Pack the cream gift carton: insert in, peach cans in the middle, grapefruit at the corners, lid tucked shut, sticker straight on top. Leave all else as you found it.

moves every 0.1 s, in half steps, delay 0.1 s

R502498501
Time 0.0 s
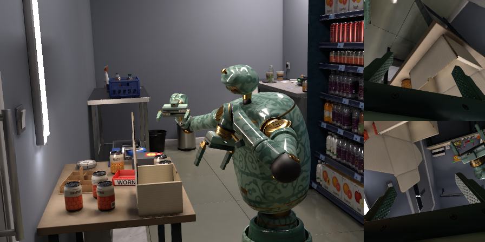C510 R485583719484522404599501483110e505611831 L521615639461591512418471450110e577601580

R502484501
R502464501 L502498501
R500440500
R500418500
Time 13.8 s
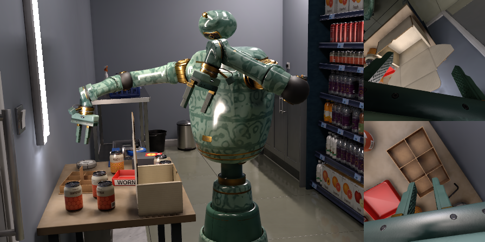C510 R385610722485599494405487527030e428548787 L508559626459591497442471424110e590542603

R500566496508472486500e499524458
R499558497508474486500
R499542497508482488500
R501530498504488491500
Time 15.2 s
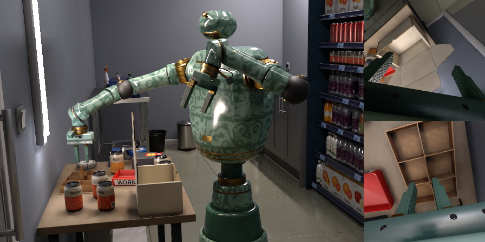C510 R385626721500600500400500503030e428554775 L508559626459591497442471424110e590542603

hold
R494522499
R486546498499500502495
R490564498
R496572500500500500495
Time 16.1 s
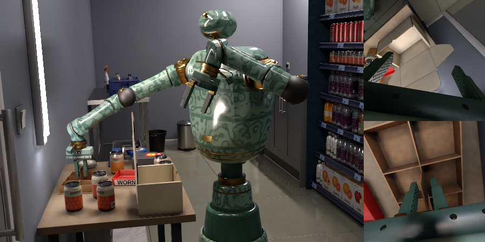C510 R382644721500600500400500503024e432564766 L508559626459591497442471424110e590542603

hold
R502498501499500502476
hold
hold
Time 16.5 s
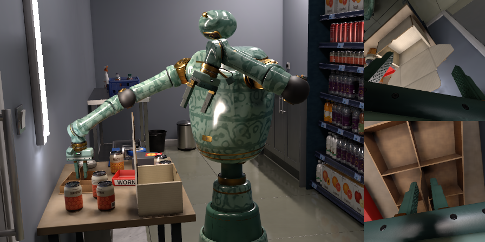C510 R382645721499600500400499503001e432564767 L508559626459591497442471424110e590542603

R500500500
hold
hold
hold
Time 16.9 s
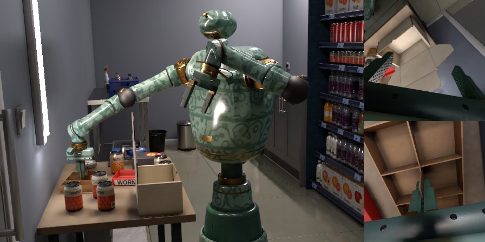C510 R382645721500600500400500503001e432564767 L508559626459591497442471424110e590542603

hold
R501500498
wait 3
R500474500
R499448502500498500500
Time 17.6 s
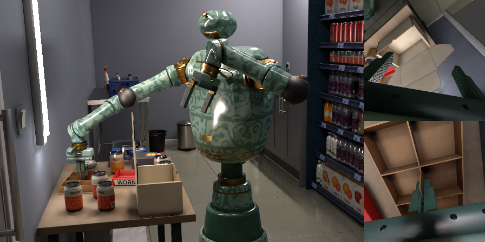C510 R383644720500600500400500503001e431563768 L508559626459591497442471424110e590542603

R502424505497486501500
R507410510497474503500e483454554
R513414519499468502500e487452558
R525426528500464500500
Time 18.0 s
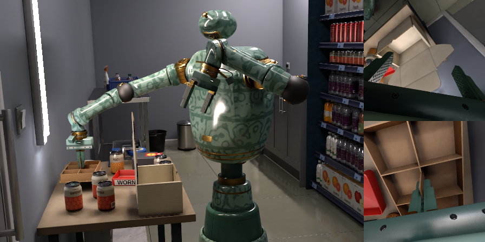C510 R383627722498600498401498489001e428554779 L508559626459591497441471424110e589542603

R535436540500462500500
R545444551500460500500
R557456558503462499500
R570464564504462495500
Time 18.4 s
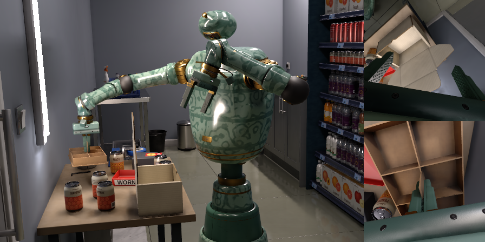C510 R392614731497600498408497462001e430547796 L508559626459591497441471424110e589542603

R581474564505464493500
R592484563505468493500
R600492555505474493500
R605494544505478493500
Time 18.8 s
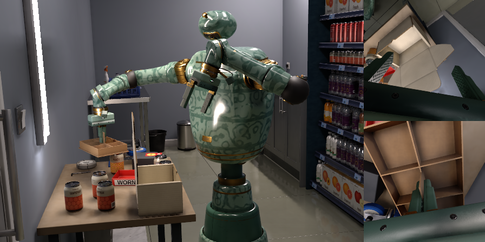C510 R410609744500600501420501440001e436543812 L508559626459591497441471424110e589542603

R610498527503484493500
R613500511503490493500
R611500490503498493500
R609498472503504493500
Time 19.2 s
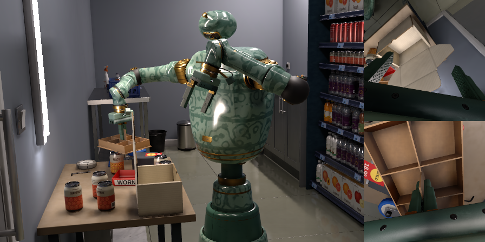C510 R434609749503600504427505432001e439543817 L508559626459591497441471424110e589542603

R600496452502508495500
R594494437501512498500e461516421
R584494424501516498500e457512395
R577492416501518498500e461514382
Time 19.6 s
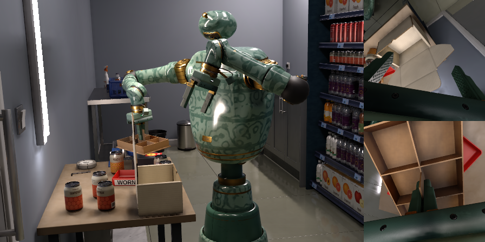C510 R454608737505600505422507438001e432546801 L508559626459591497442471424110e589542603

R567492409500520500500
R559492406499520502500
R555490402497520501500
R549490399497520501500
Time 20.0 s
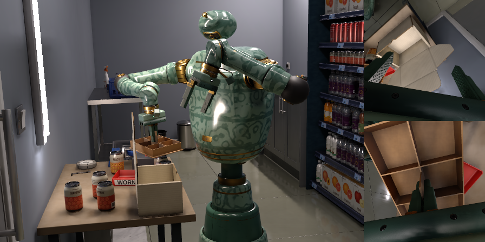C510 R468607717505600504414506450001e427547772 L508559626459591497442471424110e589542603

R545492399497520501500
R540494395497522501500
R536496394497522503500
R535498391497520503500e538502399
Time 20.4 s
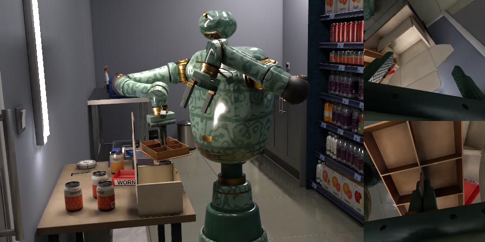C510 R478605695504600503407504464001e432545746 L508559626459591497442471424110e589542603

R533500392497520503500e546506407
R529504390497520503500e550504413
R525510395497518503500e555508420
R522514400497516501500
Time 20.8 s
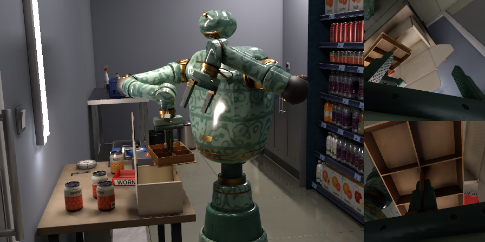C510 R484606671501600501402501478001e443546727 L508559626459591497442471424110e589542603

R516514420497514501500
R510512443497510501500
R504506471497504501500
hold
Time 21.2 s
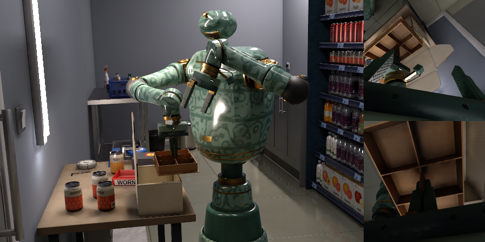C510 R488609656500600501401500487001e451548717 L508559626459591497442471424110e589542603

hold
hold
R474502504502500501500
R448506508505500502500
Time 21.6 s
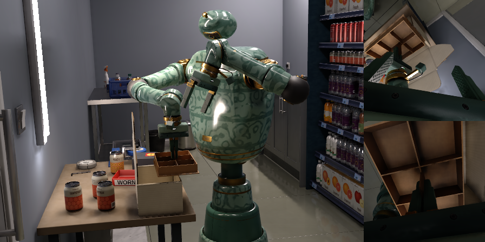C510 R487609656500600500401500487001e451548718 L508559626459591497442471424110e590542603

R428510510507500503500
R422514509507500503500
R440520506
R467524501502500501500
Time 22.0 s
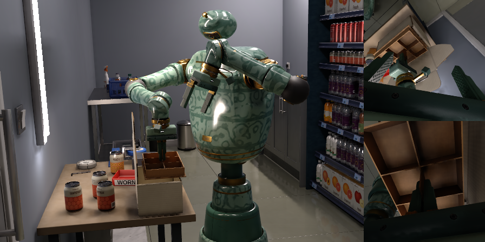C510 R472612657498600505401499487001e447549722 L508559626459591497442471424110e590542603

R487520494
R499514488497500501500
R501518494494500499500
R502524501489500500500
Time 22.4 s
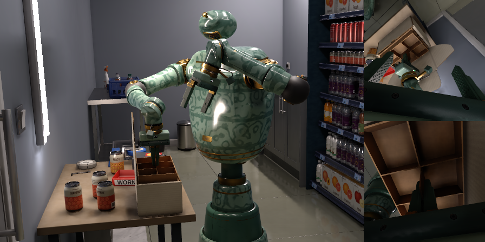C510 R469616656498600505401499487001e448552722 L508559626459591497442471424110e590542603

R502544505491500500500
R501562503496500500500
R502574501
R502576501
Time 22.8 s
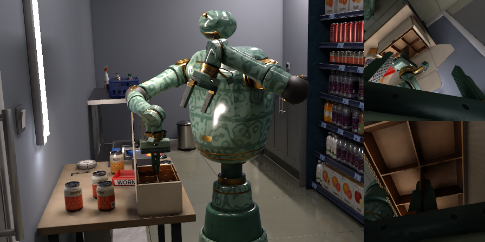C510 R469627656499600500401499487001e450561724 L508559626459591497442471424110e590542603

R499570502
R499558502
R502540501
R502522501
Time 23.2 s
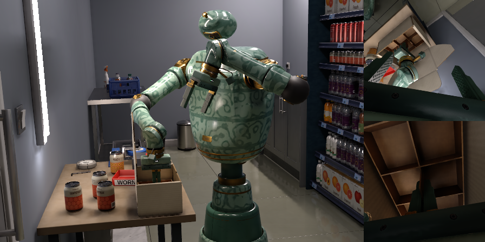C510 R469642657499600500401499487001e454568724 L508559626459591497442471424110e589542603

R500510500
hold
hold
R500498500500500500521
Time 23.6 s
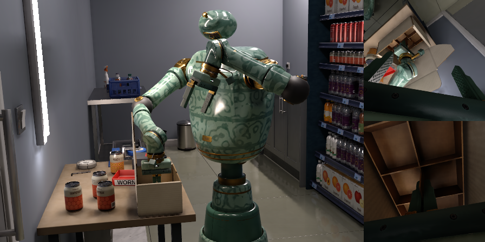C510 R469644656499600500401499487001e454569724 L508559626459591497442471424110e590542603

hold
hold
hold
R502496501
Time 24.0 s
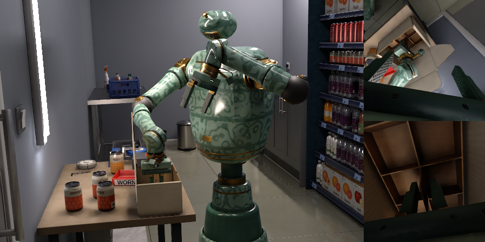C510 R469644656499600500401499487022e454569724 L508559626459591497442471424110e590542603

R501476503
R499452502
R502428501
R508410501500500500508
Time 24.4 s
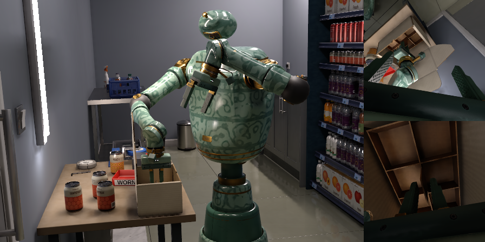C510 R469634657498600500401498487022e451564724 L508559626459591497441471424110e590542603

R519400502498502499500
R525406507497506501513
R521430522490516502500
R510462542486526502508
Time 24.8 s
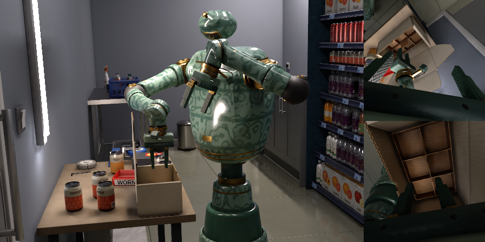C510 R474615658497600495400497493040e445553726 L508559626459591497442471424110e590542603

R499482567486530502500
R490492587488530501507
R485498598492528499500
R481500601495528498507
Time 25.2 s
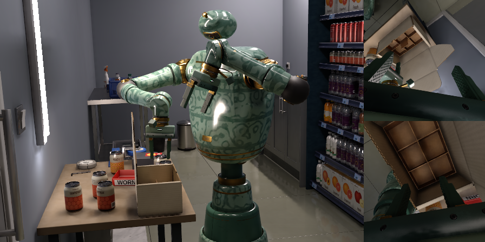C510 R472613676494599486401496515055e434550742 L508559626459591497441471424110e590542603

R474504602496526498500
R471506601496522498506
R466508601499522497500
R461508599501522498507
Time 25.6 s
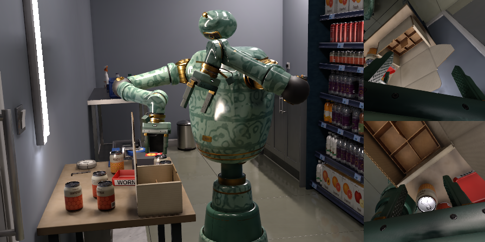C510 R466614697492598484405498533068e428550764 L508559626459591497441471424110e590542603

R454510598500522500500
R449510595500522500507
R445510589502522501500
R438510586501524503506
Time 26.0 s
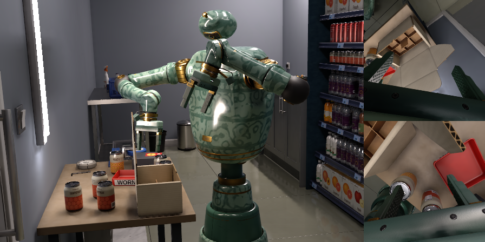C510 R455616718490598485412498548082e429548790 L508559626459591497441471424110e590542603

R434510580498524504500
R429510576498522505500
R426508574497522507500
R425506572494522508500
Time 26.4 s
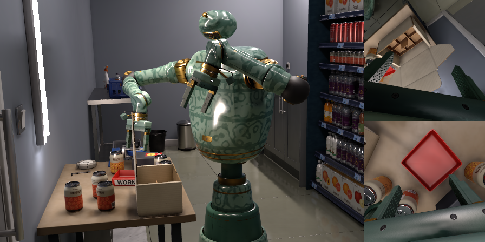C510 R439618735484598485422497563088e437545812 L508559626459591497441471424110e590542603

R427506575491522509500
R434506580490522509500
R446504583487522510500
R462502581487518510500
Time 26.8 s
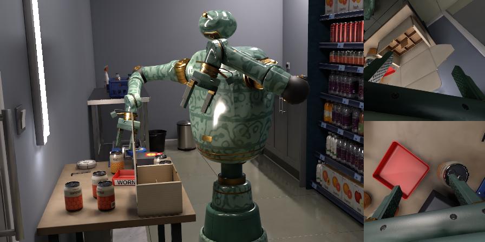C510 R425619752475595481434498575088e449539829 L508559626459591497441471424110e590542603

R478502569490512509500
R490500548493508506500
R496500524
hold
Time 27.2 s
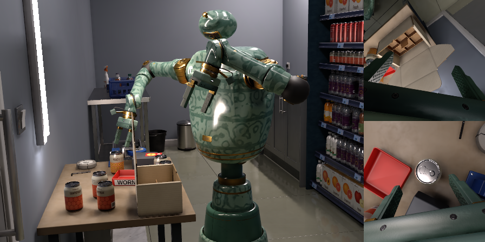C510 R422619763469592477439499579088e458534836 L508559626459591497442471424110e590542603

hold
hold
R491522496
R479544493
R474558489
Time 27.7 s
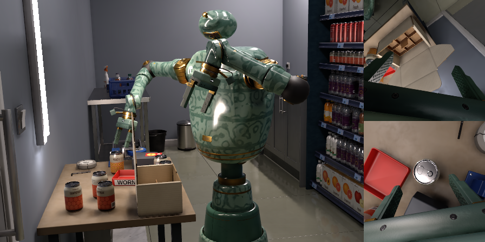C510 R420623763469592477439499579088e455536834 L508559626459591497442471424110e590542603

R476562485
R485548489
R492530492
R497514497
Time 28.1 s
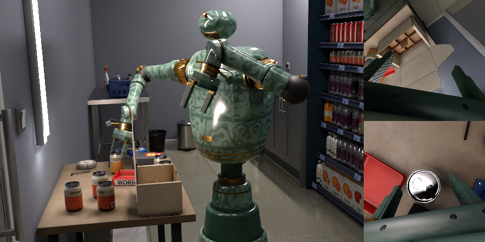C510 R415635760469592477439499579088e449541828 L508559626459591497441471424110e589542603

hold
hold
R500498500498500499460
R500498500498500499460
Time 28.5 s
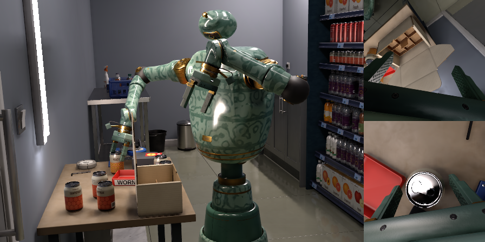C510 R415636760470592477439500579067e448542828 L508559626459591497442471424110e590542603

R499498502500500500460
R500498500500500500490
R500498500500502500490
R500498500500502500490
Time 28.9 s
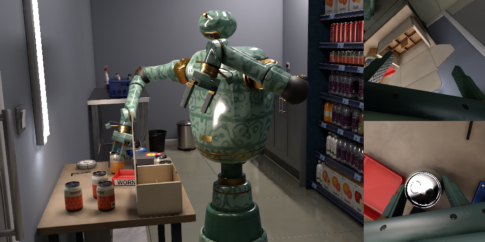C510 R415636760470592477440500580064e448542828 L508559626459591497442471424110e590542603

hold
hold
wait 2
R502474501
R503448499
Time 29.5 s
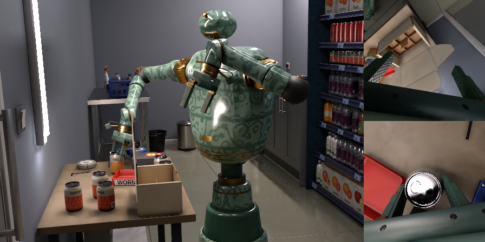C510 R415634760470593477440500580064e449541829 L508559626459591497441471424110e590542603

R506422492502498501500
R513406482505500498500
R524402467505500493500
R534410454507502490500
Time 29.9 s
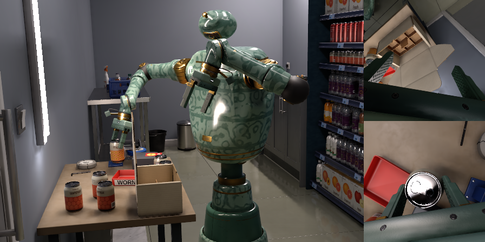C510 R418615756472594480440499580064e452537832 L508559626459591497442471424110e590542603

R541416446508502486500
R546418440506502485500
R550426437506504487500e451500448
R555432435508504488500
